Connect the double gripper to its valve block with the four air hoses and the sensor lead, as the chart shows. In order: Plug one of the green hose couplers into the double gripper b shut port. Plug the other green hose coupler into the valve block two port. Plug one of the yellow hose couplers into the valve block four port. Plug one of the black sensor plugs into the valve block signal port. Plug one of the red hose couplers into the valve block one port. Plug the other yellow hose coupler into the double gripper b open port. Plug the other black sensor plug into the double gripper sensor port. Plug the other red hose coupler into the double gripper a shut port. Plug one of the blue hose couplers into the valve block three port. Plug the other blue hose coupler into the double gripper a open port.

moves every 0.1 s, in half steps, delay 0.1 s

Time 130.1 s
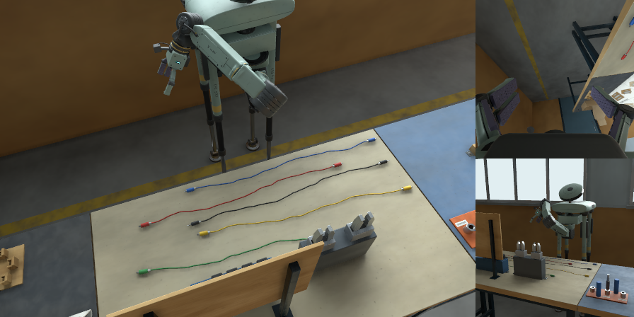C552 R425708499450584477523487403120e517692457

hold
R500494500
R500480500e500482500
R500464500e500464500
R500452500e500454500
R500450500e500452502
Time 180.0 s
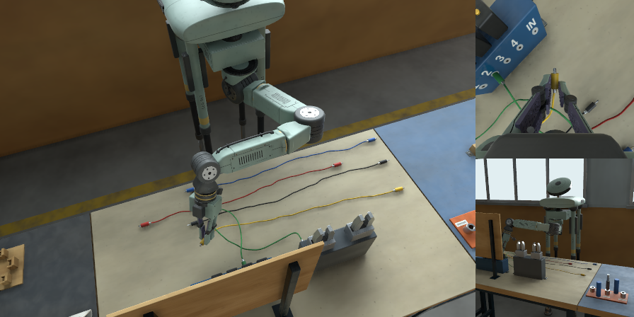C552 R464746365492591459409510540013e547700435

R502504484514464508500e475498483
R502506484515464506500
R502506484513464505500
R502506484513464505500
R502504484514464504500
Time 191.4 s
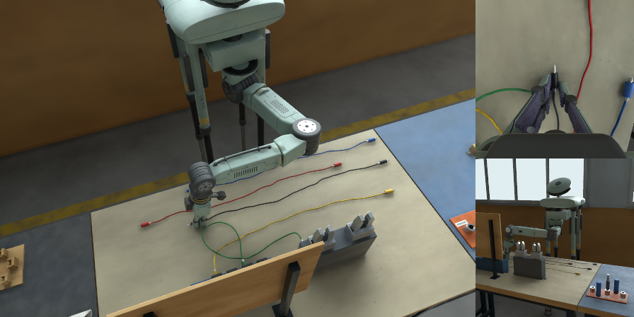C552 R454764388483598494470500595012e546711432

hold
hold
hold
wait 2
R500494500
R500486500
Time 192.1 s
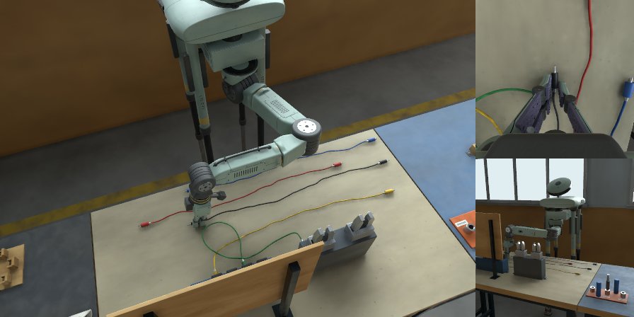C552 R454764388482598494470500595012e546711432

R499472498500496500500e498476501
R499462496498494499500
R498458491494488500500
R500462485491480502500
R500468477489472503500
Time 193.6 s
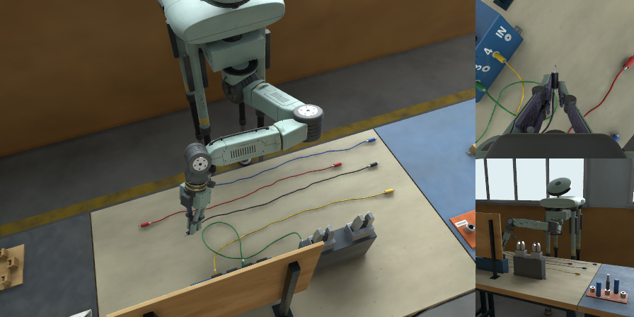C552 R453744373484588456416512553011e546698435

R501492473501468513500e486494492
R501500473510468511500e477496486
R501506473514468508500e470496482
R498510475517468505500
R499510473519466505500
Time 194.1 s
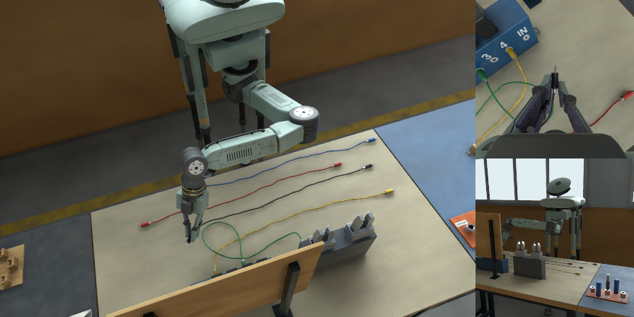C552 R453744366489590457404501527011e540697431

R498510475519466505500
R501512473518464503500
R500510475516464500500
R498510475516466500500
R499510473516466500500e453498482
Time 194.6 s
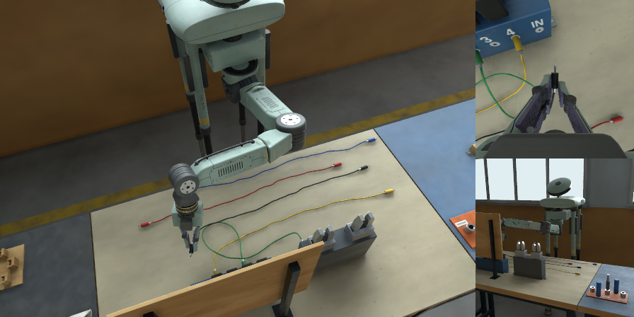C552 R453746359498596471400497495011e529698425

R501512471515468500500
R505514466511472499500
R505520464507480498500
R508522461504488499500
R510520463502494499500
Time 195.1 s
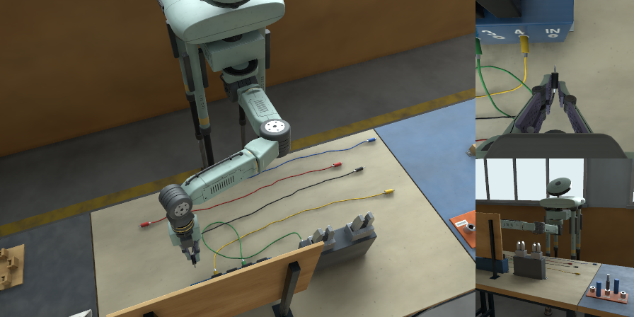C552 R454751350505598482404499471011e518701421

R509516473
R506510483498500499500
R504504491
hold
hold
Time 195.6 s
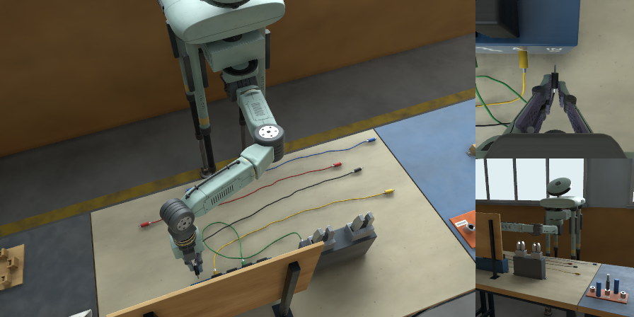C552 R456753345505598482405500470011e516702420

hold
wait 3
R501502496
R503502488
R506502483502498501500
R508500479
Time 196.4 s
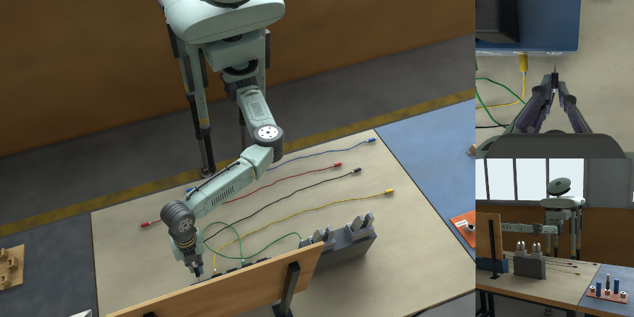C552 R456754343505598483405500469011e515703419

R508500479e485498496
R505500483e488492499
R504500485e488496497
R504500486
R505502483
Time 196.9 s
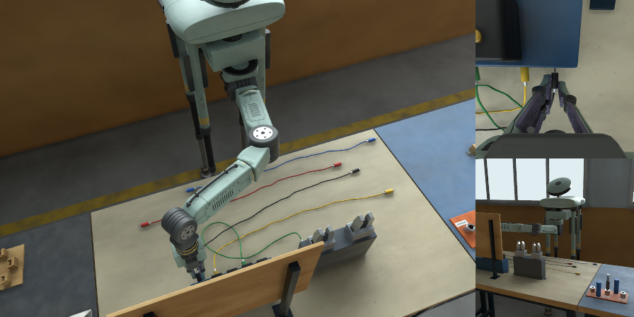C552 R458754339505598484405500469012e511703419

R505502483
R505502483
R506502479
R506502479
R504502485
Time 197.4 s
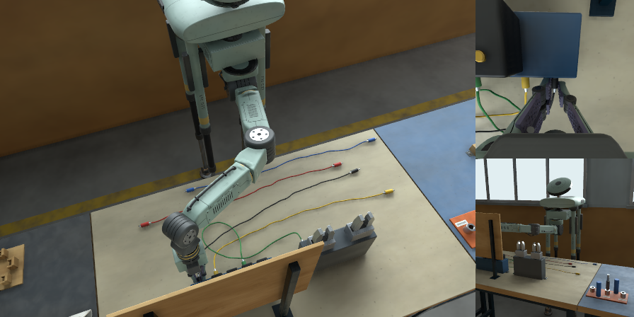C552 R459754337505599485405500469012e508703418

R504502485
hold
R502502492
R501502498
R500502500
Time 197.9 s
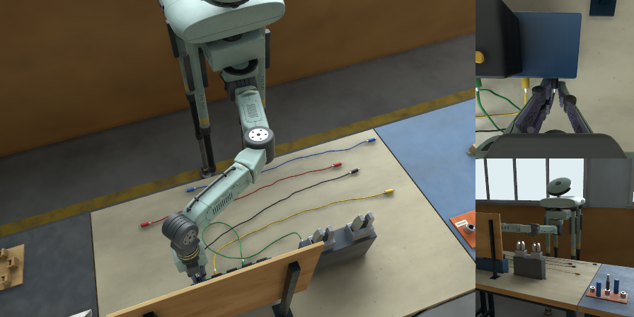C552 R459754337505599484405500469012e509703418

hold
hold
hold
hold
R500500500
R498500501
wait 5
R499500502500500500510
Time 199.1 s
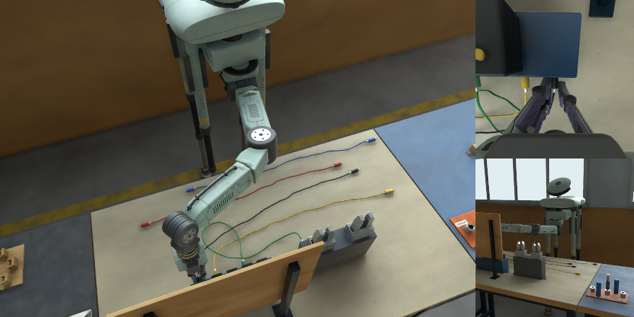C552 R459754337505598483405500469012e510703418

hold
hold
R501500498
hold
hold
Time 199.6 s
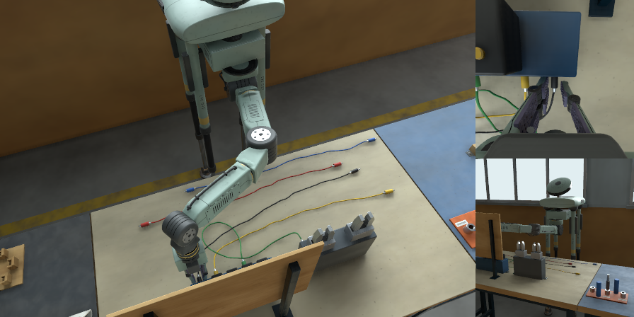C552 R458754337505598483405500469022e510703418

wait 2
R498494506
R497484510500500500512
R494470517
R492462523498502501500
R486460529493508502500e528474511
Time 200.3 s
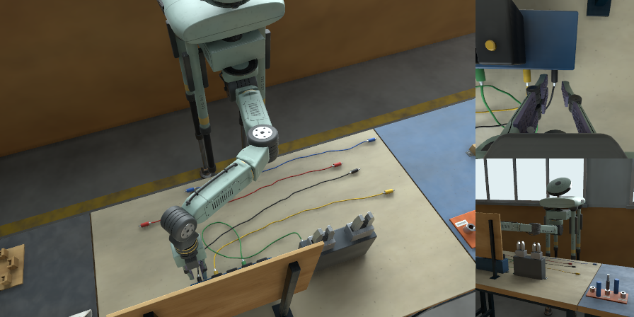C552 R457749340505598482405499469032e512701419

R482464530489512503500e539474516
R478472527482518506500
R475480524477522508500
R475488524473526507500
R473488524471526507500
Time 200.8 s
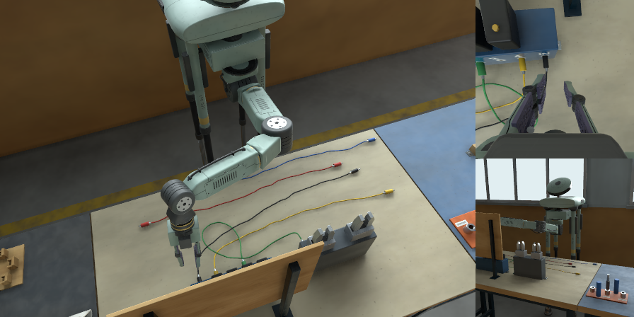C552 R451742347496594465401491487034e525697424

R473488524469526506500
R473488524469526506500e544498520
R473488524470524505500e540496521
R471488523468524502500
R471490523471524499500
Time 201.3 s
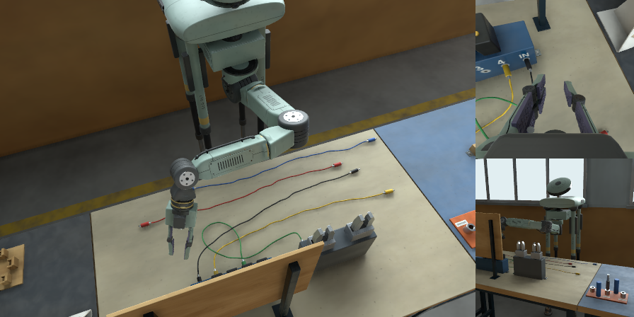C552 R444738353482580442402487512034e536697429

R470492527474526495500
R466494535478528490500
R461496537483530487500e501486504
R459498539488532484500
R458500541491532481500
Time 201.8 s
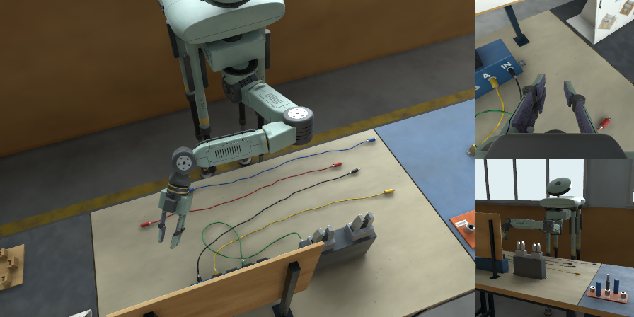C552 R435737362472570435408500539034e538695430

R458500543493532480500
R458502541495532478500
R458506541499532479500e474478495
R464510536506530479500
R471512532514526479500e468496488
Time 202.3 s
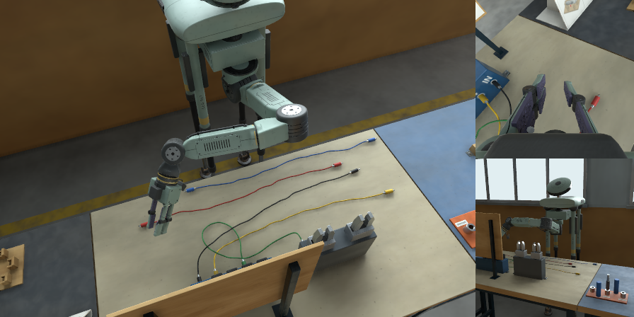C552 R425738373468574441424517563034e532690429

R472514530521524476500e463522476
R474518528523524477500e460528473
R474518528524524479500e456514478
R474518528523524481500
R474518528525526482500
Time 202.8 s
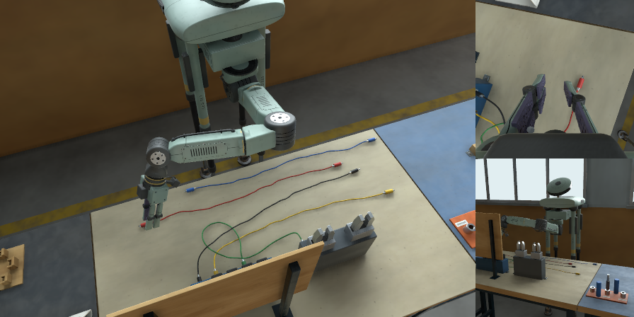C552 R418742380474589464444516581034e522694424

R474520528525528482500
R476518529525526484500
R478514527524524488500
R480512522521520491500
R486510515514516493500
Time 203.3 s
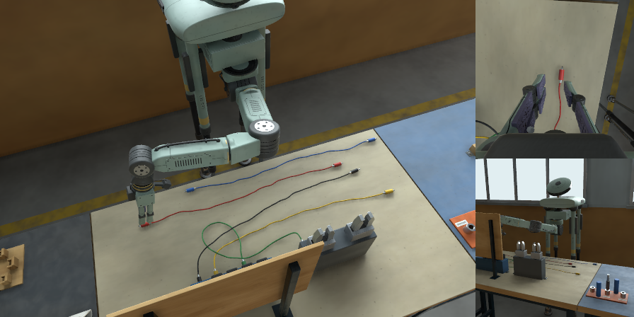C552 R412746387480597489465503594034e510698420

R491506510509510496500
hold
hold
R500502500
hold
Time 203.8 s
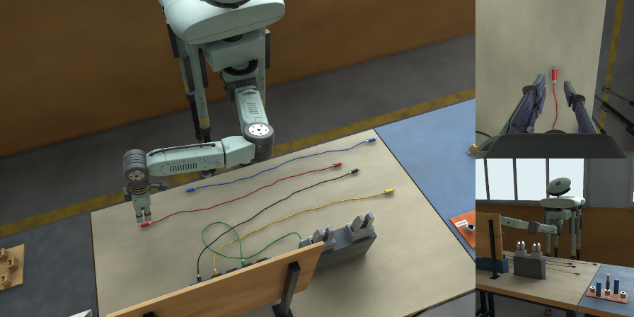C552 R410747389482598494469500595034e507699419

hold
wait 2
R500508500
R500518500e500500500
R500534500
R500544500
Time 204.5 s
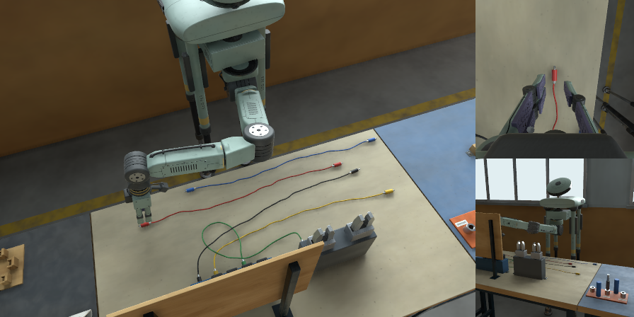C552 R410751389482598494469500595034e508700419

R500554500
R501550498
R500544500
R500534500e501510498
R500522500
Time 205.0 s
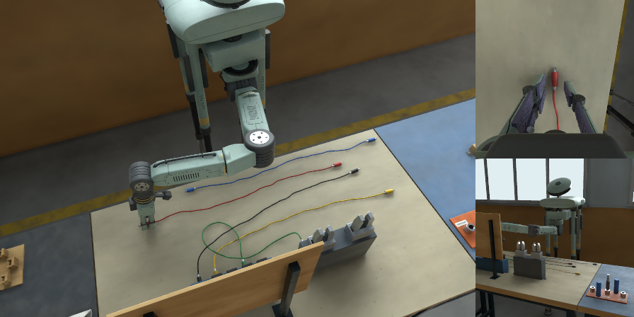C552 R410763389482598494469500595034e508706418

R500512500
hold
hold
R500504500501502498466
hold
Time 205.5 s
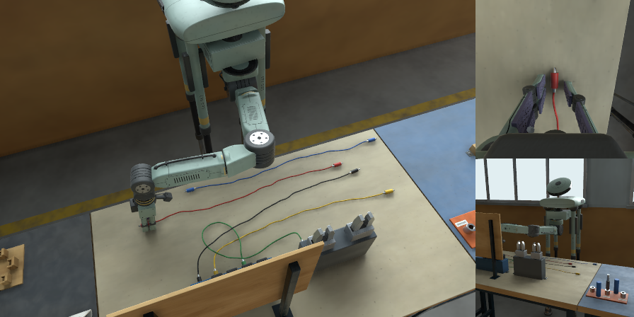C552 R410764389482598494469500595033e508706418

R500504500500500500500
hold
hold
hold
hold
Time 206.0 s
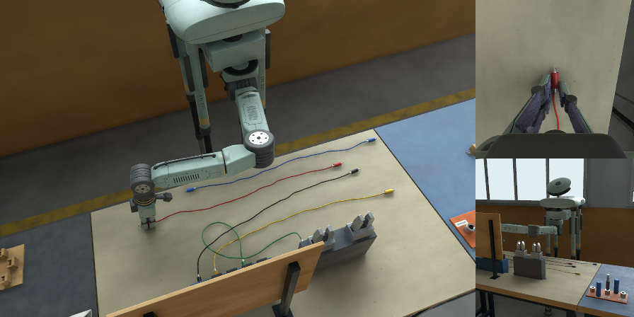C552 R411764388482598494469501595013e508706418

hold
hold
hold
R499494502
R500484500
R502470499498498501500
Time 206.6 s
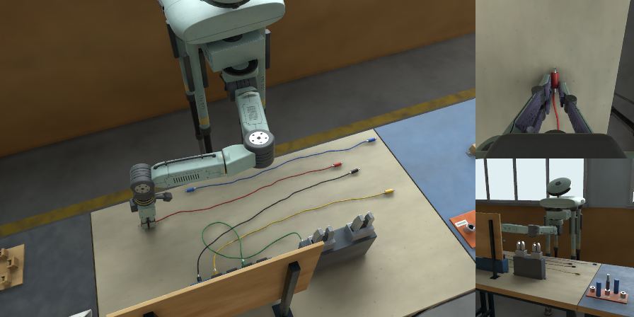C552 R410763389482598494469500595013e508706418

R507460496496496501500
R518454494491490504500
R527454493486484505500e540466515
R538460489480478507500e555462520
R545464487477476510500e562466524
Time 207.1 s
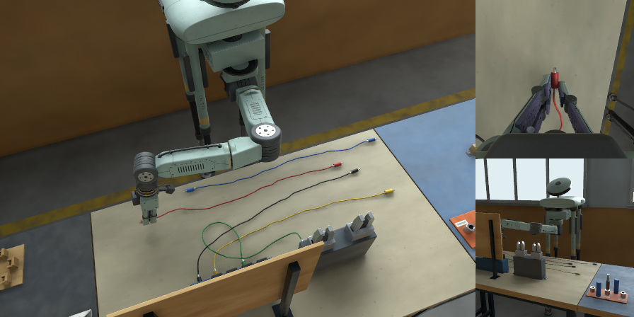C552 R416752387480596482459509591013e516699421

R550466484474474514500
R550466484476474514500
R549468486476476514500
R548468484475476516500
R550468484475476518500
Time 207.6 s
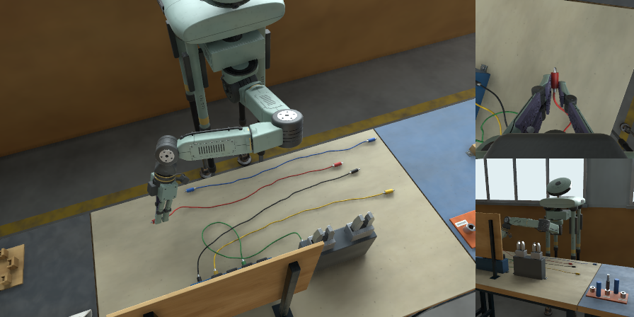C552 R429744383475586455438521575013e533693428

R552468485477474519500e559488536
R555472486480474520500
R560478483487472519500
R569486481494470517500
R576492479500468516500e547512533
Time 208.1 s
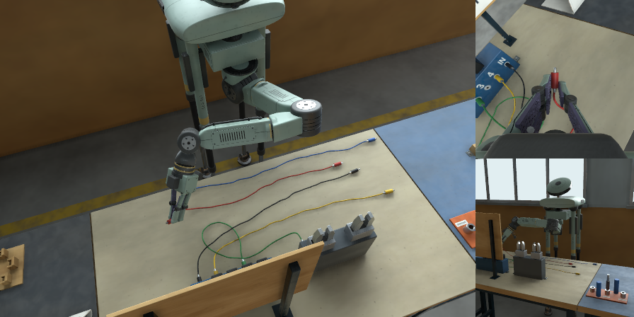C552 R444737379475573437418519554013e548694437

R580498480504466516500e547510535
R582500480504464516500e543510534
R582502480507464514500e537514530
R577504481509466513500e532514527
R571510483516470510500e525508523
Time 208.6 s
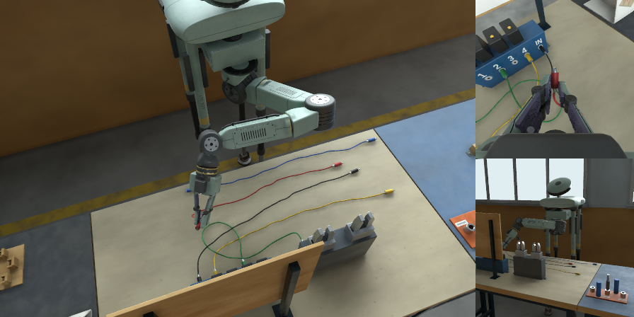C552 R465737373485574434404504526013e559697446

R564512486520472509500
R557516486525474507500
R553520487530476506500
R553522489530476504500
R552522491531476502500
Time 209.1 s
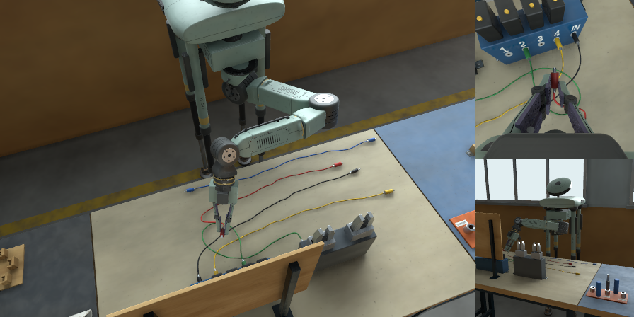C552 R480742370493586450400494503013e561699448

R552522491531474500500
R553520489531474500500e487492488
R551520487527474499500
R549520486526474496500
R542524480521478497500
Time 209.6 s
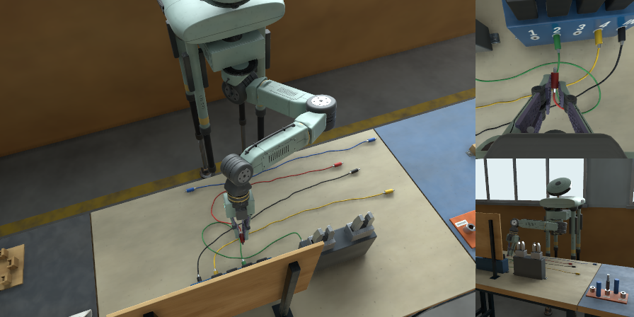C552 R494747367502597474402497479013e558699444

R538526473518484496500
R528526466509492498500
R519522466502496499500
R511516474501498498500
R506510483
